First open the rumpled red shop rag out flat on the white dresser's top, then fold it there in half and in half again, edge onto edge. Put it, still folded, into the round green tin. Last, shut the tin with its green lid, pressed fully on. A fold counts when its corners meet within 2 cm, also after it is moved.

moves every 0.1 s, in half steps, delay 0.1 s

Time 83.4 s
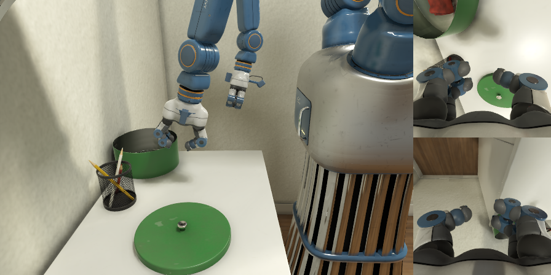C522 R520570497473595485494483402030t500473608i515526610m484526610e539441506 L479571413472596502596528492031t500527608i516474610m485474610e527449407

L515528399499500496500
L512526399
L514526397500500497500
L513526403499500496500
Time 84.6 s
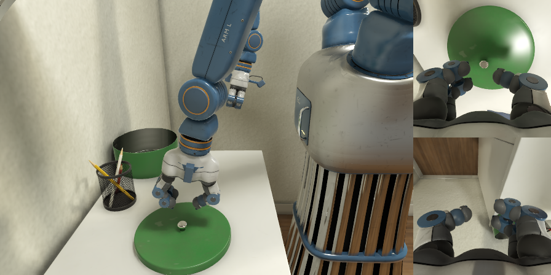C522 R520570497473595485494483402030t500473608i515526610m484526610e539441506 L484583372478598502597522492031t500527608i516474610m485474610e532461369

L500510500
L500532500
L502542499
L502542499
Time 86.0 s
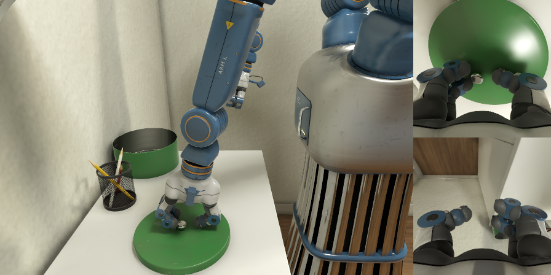C522 R520570497473595485494483402030t500473608i515526610m484526610e539441506 L484595371478598502597522492028t500525607i516475610m485475610e528471370

Lt500495500i500506499
Lt500495500i500506500
Lt500495500
Lt500495500i500505500
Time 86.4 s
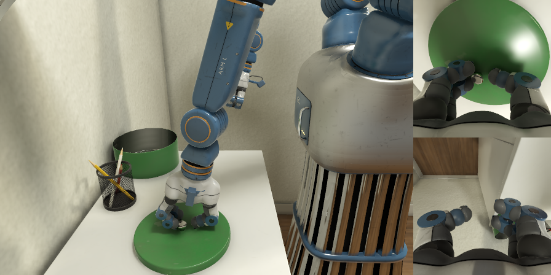C522 R520570497473595485494483402030t500473608i515526610m484526610e539441506 L484595371478598502597522492019t500520608i516481610m485475610e528471370

Lt500495500i500505500
Lt500495500i500506501
Lt500495500i500507502
Lt500495500i500507501
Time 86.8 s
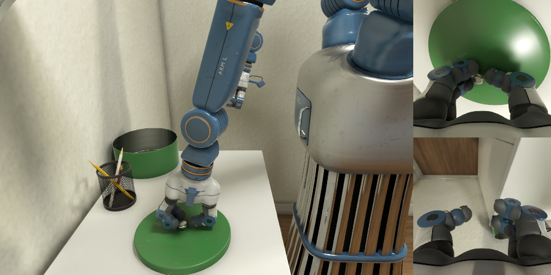C522 R520570497473595485494483402030t500473608i515526610m484526610e539441506 L484595371478598502597522492012t500515608i516486611m485475610e528472371

Lt500495500i500507500
Li500504499m500501500
Lt500496497i500504498m500505498
Lt500493493i500506495m500509496
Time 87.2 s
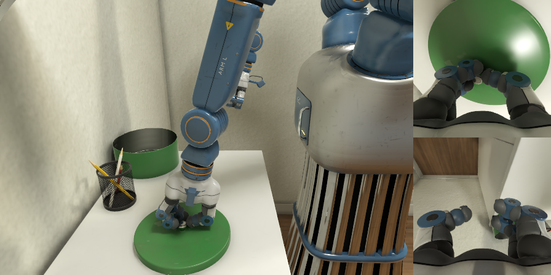C522 R520570497473595485494483402030t500473608i515526610m484526610e539441506 L484595371478598502597522492004t500510608i516492611m485475610e528472371

Lt500491490i500509493m500511494
Lt500493492i500507494
Lt500493495i500506495m501511494
Lt500494497m502511494
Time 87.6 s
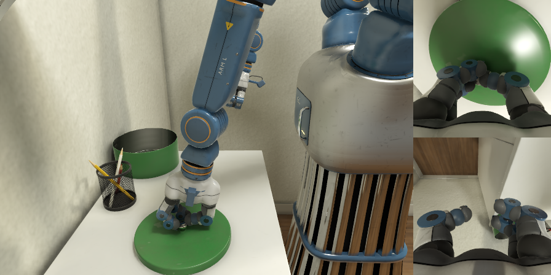C522 R520570497473595485494483402030t500473608i515526610m484526610e539441506 L484595371478598502597522492000t500507604i516497608m483478609e528472371

Li499505497
Li499505496m503512493
Lt500494496i499506496
L502498499m503513492
L502496499
L500496500t500493496i499506495
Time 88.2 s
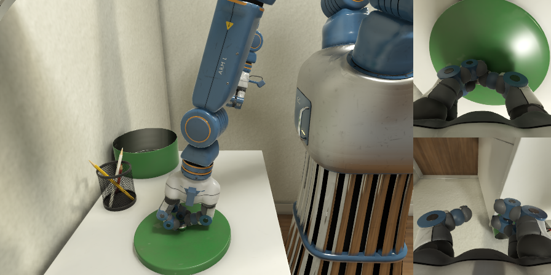C522 R520570497473595485494483402030t500473608i515526610m484526610e539441506 L484595371478598502597522492000t500506605i516497608m483478610e528471370

L500494500
L500494500m503514491
L500494500
hold
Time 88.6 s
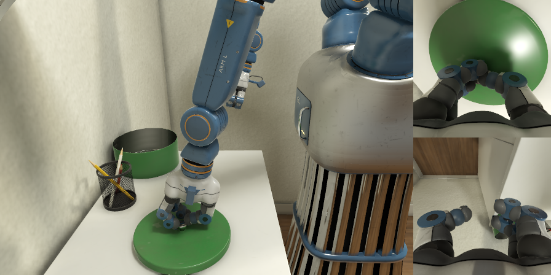C522 R520570497473595485494483402030t500473608i515526610m484526610e539441506 L484594371478598502597522492000t500506606i516497608m483478611e528471370

L501496502t500492494i499507494m504515490
hold
hold
L502498499
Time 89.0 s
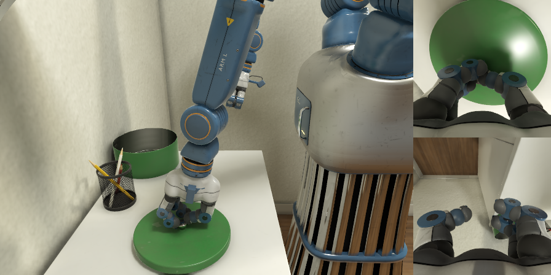C522 R520570497473595485494483402030t500473608i515526610m484526610e539441506 L484594371478598502597522492000t500505606i517498608m482478611e528470370

Lt499492494m505516489
L500486500
L501464502
L501446507
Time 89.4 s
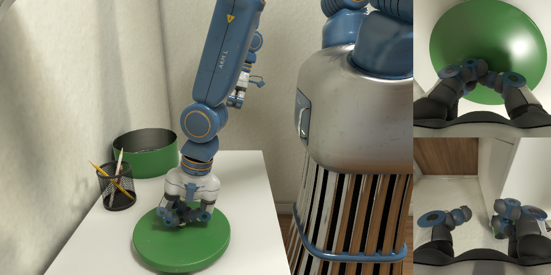C522 R520570497473595485494483402030t500473608i515526610m484526610e539441506 L484593371478598502597522492000t500505607i517498608m482478611e529469370

L502438514e518450500
L502438530
L503442543t499492494i498507494m505517488
L504444553
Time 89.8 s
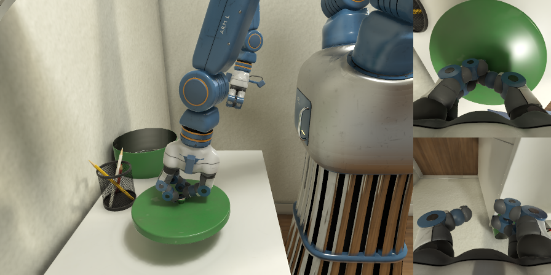C522 R520570497473595485494483402030t500473608i515526610m484526610e539441506 L484580375478597502597522492000t500505607i517499608m482479611e532458371

L505444557
L505448560
L504454565t499492494m506517487
L505464573t499492494
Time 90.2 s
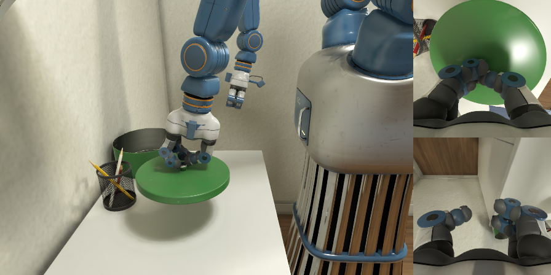C522 R520570497473595485494483402030t500473608i515526610m484526610e539441506 L485568387478597502597522492000t500505607i517499608m482479612e533447381

L503476580t499492494
L503488582t499493494m506517486
L502496584t498493494
L502498584t498493494
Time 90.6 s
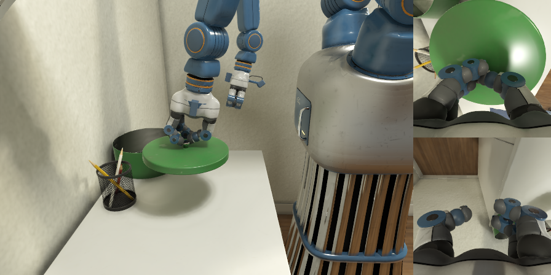C522 R520570497473595485494483402030t500473608i515526610m484526610e539441506 L486562407478597502597522492000t500505608i518499608m483479612e533441395

L502498584t498493494
L496500583t498493494
L486500581t498493494m507518486
L477502576t498493495
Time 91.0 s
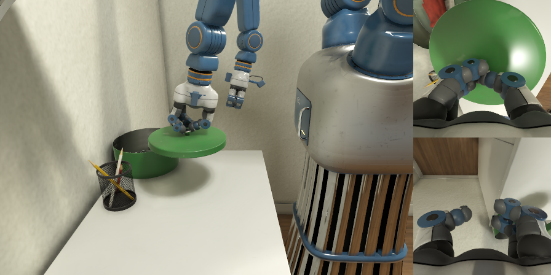C522 R520570497473595485494483402030t500473608i515526610m484526610e539441506 L486563425478598502597522492000t500505608i518499608m483479612e532441411

L464502571t498493494e486524526
L452502563t498493494
L441502551t498493494m506518485
L436502545t498493495
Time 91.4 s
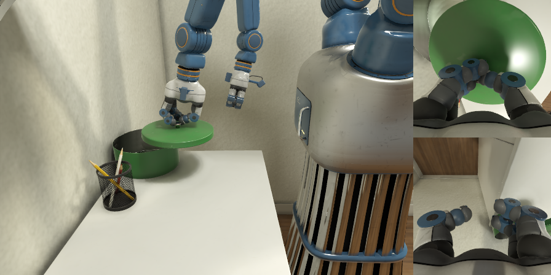C522 R520570497473595485494483402030t500473608i515526610m484526610e539441506 L477563441478598501597522492000t500505608i518499607m483479612e529446418

L432502541t498493495
L432504541t498493495
L431504539t498493495
L438502536t498493495m507518485
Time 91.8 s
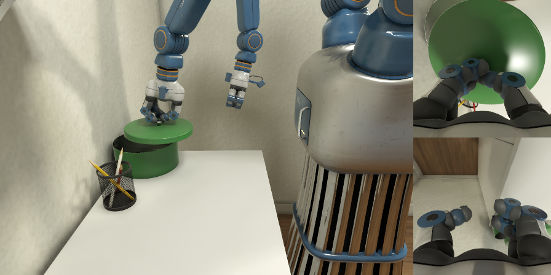C522 R520570497473595485494483402030t500473608i515526610m484526610e539441506 L462565450478598501597522492000t500505608i518499607m483479612e523457420

L449502529t498493495
L465500520t498494495
L487498509t498494495
Lt498494495m506518484
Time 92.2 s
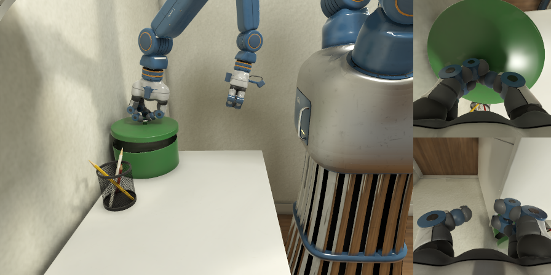C522 R520570497473595485494483402030t500473608i515526610m484526610e539441506 L452565456478598502597522492000t500505608i518500607m484479612e520469424

Lt498494495
Lt498494495
L498504501t498494495
L496516501502500496500t498494495
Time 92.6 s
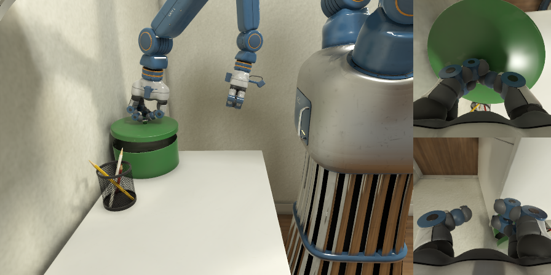C522 R520570497473595485494483402030t500473608i515526610m484526610e539441506 L452565456478598502597522492000t500505608i518500607m484479612e520469424

L496522501501500492500t498494495
L493524501501500492500t498494496
L496522501502500493500t498494496
L497516500t498493496
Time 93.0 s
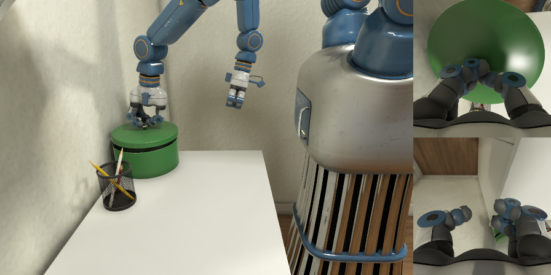C522 R520570497473595485494483402030t500473608i515526610m484526610e539441506 L451570456484599502598516492000t500506608i518500607m484479611e519476424

L497514500t498493496
L497512500t498493495
L496512498t498493495
L496514498t498493494
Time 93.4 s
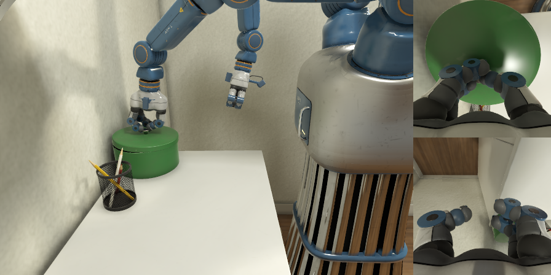C522 R520570497473595485494483402030t500473608i515526610m484526610e539441506 L451574457485599503598515492000t500506609i518500607m484479611e519480425

L496510498t498492494
L496506498t498493495
Lt498493495
Lt498493495m507517485
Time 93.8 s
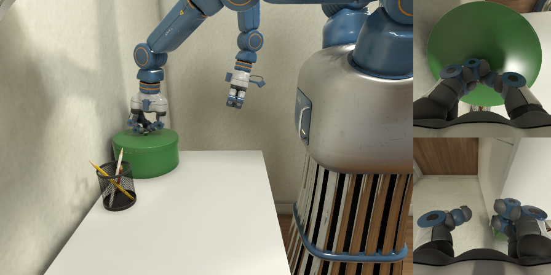C522 R520570497473595485494483402030t500473608i515526610m484526610e539441506 L451575457484599503598516492000t500506608i518501607m483480611e518482425

Lt498493495
L497502497t498493495
L496496495t498493495
L496494495t498493495
L496496495t498493495
L496502495t498493495
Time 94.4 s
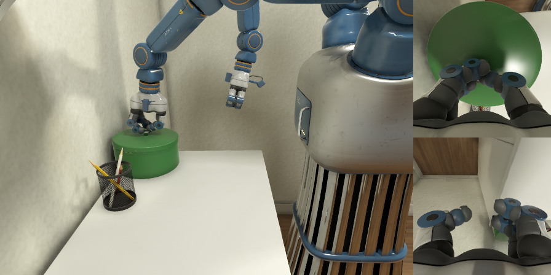C522 R520570497473595485494483402030t500473608i515526610m484526610e539441506 L451574456485599503598515492000t500506608i518501607m484480611e518481425

L496506498t498493495
L496504498t498493495
Lt498493495
Lt498493495
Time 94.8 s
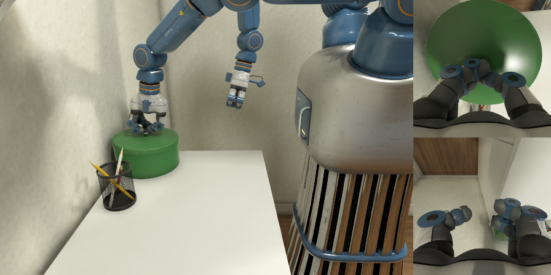C522 R520570497473595485494483402030t500473608i515526610m484526610e539441506 L451575456485599503598516492000t500506608i518501607m484479611e518482425

Lt498493495
Lt498493495
L499502498t498493495
L502502499t498493495
L504504499t498493495
L507502499t498493495
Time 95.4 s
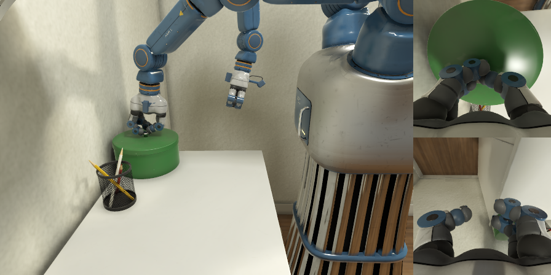C522 R520570497473595485494483402030t500473608i515526610m484526610e539441506 L451576456484599503598516492000t500506608i518501607m484479611e518482424

L510500499t498493495
Lt498494495
Lt498494495
Lt498494495
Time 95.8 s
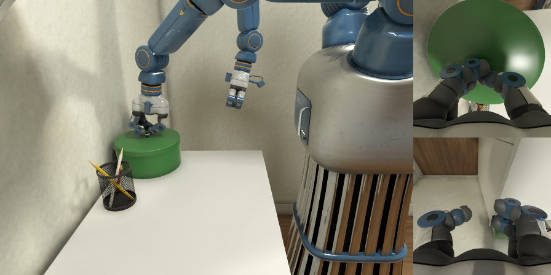C522 R520570497473595485494483402030t500473608i515526610m484526610e539441506 L452576456484599503598516492000t500505608i518501607m484479612e518480424

Lt498494495
L500500500t498494496
L500504500t498494496
L500508500t498494496
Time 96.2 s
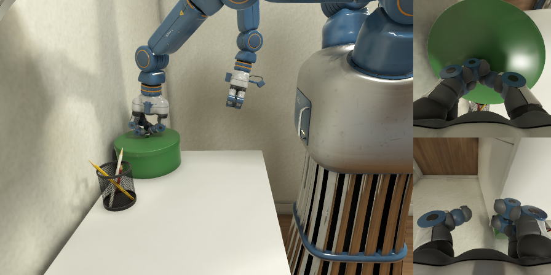C522 R520570497473595485494483402030t500473608i515526610m484526610e539441506 L452576456484599503598516492000t500506608i518501606m484479612e518481424

L502514499t498494496
L502516499t498494496
L502520499t498494496
L502522499t498494497
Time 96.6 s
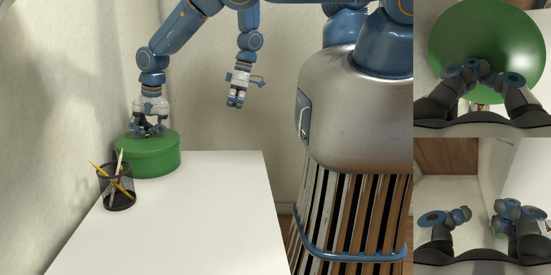C522 R520570497473595485494483402030t500473608i515526610m484526610e539441506 L452577456484599503598517492000t500505607i518501606m484479611e518481424

Lt500490491m501514492
hold
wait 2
L499506498
L499496498
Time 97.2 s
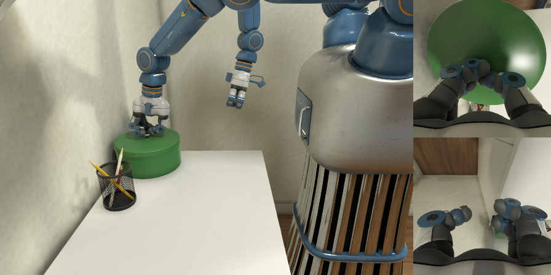C522 R520570497473595485494483402030t500473608i515526610m484526610e539441506 L452577456483599502598517492000t500505606i518501606m483478611e518482425

L499496498
L502496499
hold
hold
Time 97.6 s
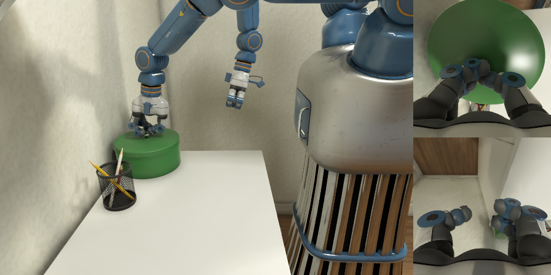C522 R520570497473595485494483402030t500473608i515526610m484526610e539441506 L452577456484599503598516492000t500505607i518501606m483479611e518481424

hold
hold
Lt500495495i499502498m502507496
Lt500500499i500501500m500501500
Lt500501500i500499500m500499500
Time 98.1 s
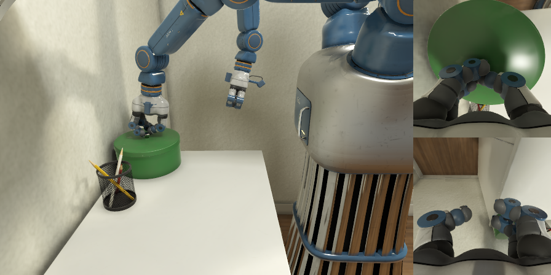C522 R520570497473595485494483402030t500473608i515526610m484526610e539441506 L452576456484599503598516492000t500505607i518501606m481479611e518481424

Lt500502500i499499501m500498500
Lt500502500i499498501m501497500
Lt500503500i499498502m501496500
Lt500511501i498486501m502492499
Lt500517501i498481502m503488498
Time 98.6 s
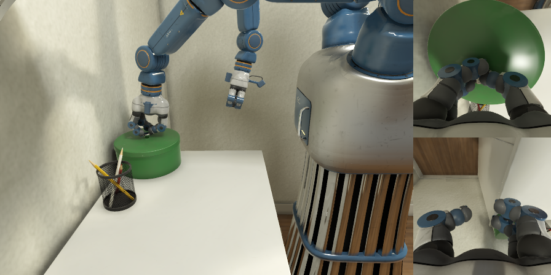C522 R520570497473595485494483402030t500473608i515526610m484526610e539441506 L452576456484599503598516492000t500508607i519499607m482476611e518481424

Lt500518501i497475502m502485501
Lt500520500i498478502m502484504
Li498485501m501490504
Lt500510500i499488501m501496502
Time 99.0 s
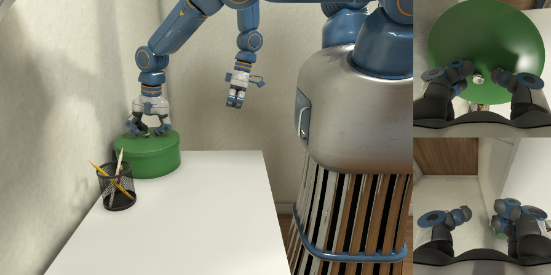C522 R520570497473595485494483402030t500473608i515526610m484526610e539441506 L452576456484599503598516492035t500527608i516477609m484462613e518481424

Lm501501499
Lm500503497
Li500497500m500504497
Lm500504497
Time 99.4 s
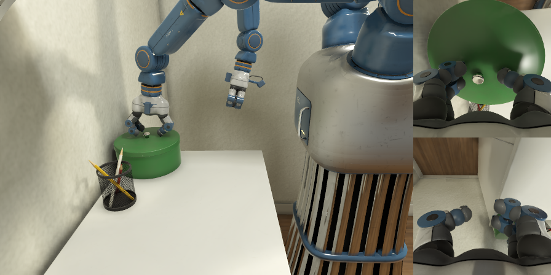C522 R520570497473595485494483402030t500473608i515526610m484526610e539441506 L452576456484599503598516492046t500534608i515468610m485462612e518481424

Lm500505498
L500498500
hold
hold
hold
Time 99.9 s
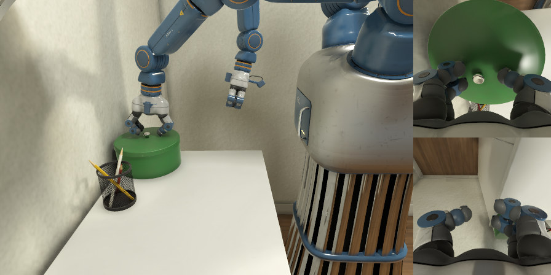C522 R520570497473595485494483402030t500473608i515526610m484526610e539441506 L452576456484599503598516492045t500534608i515467610m485467610e518481424

hold
L500498500
hold
L503484500
L506462500
L513442494
L524434485
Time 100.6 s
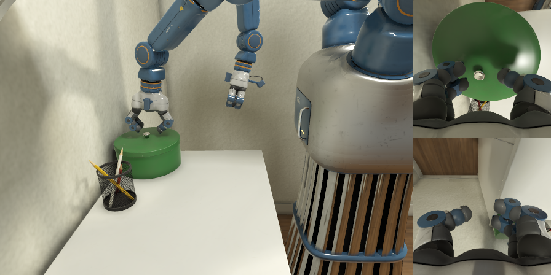C522 R520570497473595485494483402030t500473608i515526610m484526610e539441506 L452572456484599503598516492045t500534608i515467610m485467610e519477424

L536434471
L551440455e523412453
L560446442
L562450440
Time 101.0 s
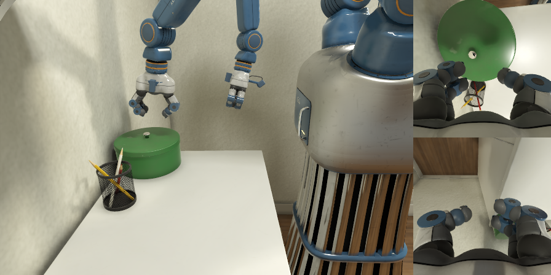C522 R520570497473595485494483402030t500473608i515526610m484526610e539441506 L460558449484599503598516492045t500534608i515467610m485467610e523458417

L556456448
L542466460
L526478475
L511492488
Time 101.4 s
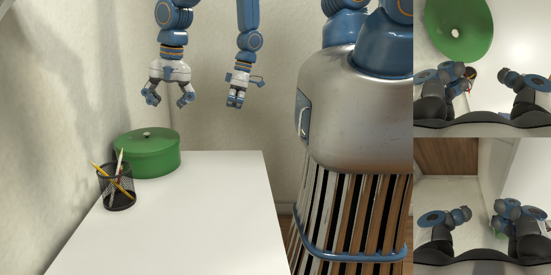C522 R520570497473595485494483402030t500473608i515526610m484526610e539441506 L472549438484599503598516492045t500534608i515467610m485467610e530443408

hold
hold
hold
L501498502
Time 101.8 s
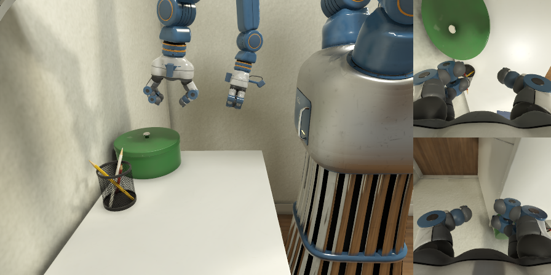C522 R520570497473595485494483402030t500473608i515526610m484526610e539441506 L473548436484599503598516492045t500534608i515467610m485467610e531442406

hold
L500498503
hold
hold
hold
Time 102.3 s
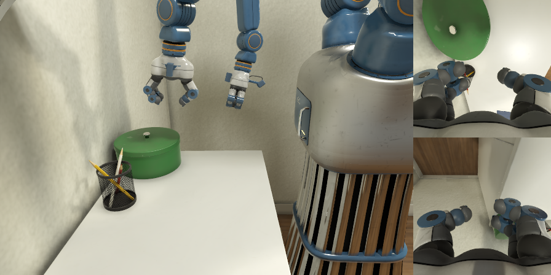C522 R520570497473595485494483402030t500473608i515526610m484526610e539441506 L473547437484599503598516492045t500534608i515467610m485467610e531442407

hold
hold
hold
hold
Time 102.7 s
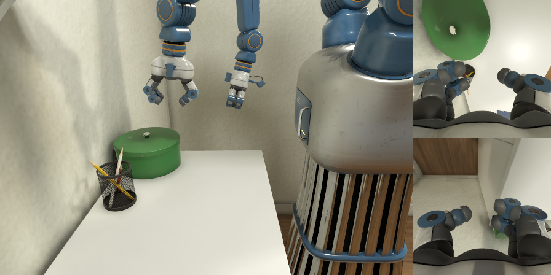C522 R520570497473595485494483402030t500473608i515526610m484526610e539441506 L473548437484599503598516492045t500534608i515467610m485467610e531442407

hold
hold
hold
hold
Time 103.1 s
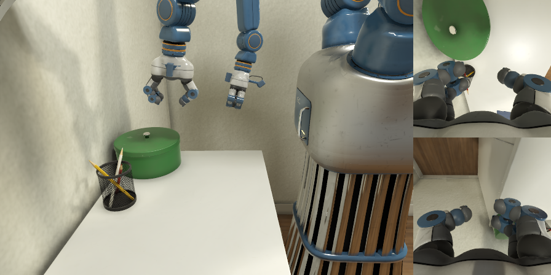C522 R520570497473595485494483402030t500473608i515526610m484526610e539441506 L473548437484599503598516492045t500534608i515467610m485467610e531442407

done
